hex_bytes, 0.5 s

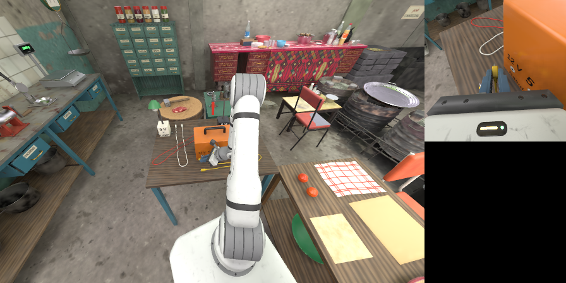R -59 696 546, -75 61 24, 33 4 94, 12. Base. Camera 757, 0 70 71, 100 0 0

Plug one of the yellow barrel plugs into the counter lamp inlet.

BFD6FE8F066F56DADDFFF800800800
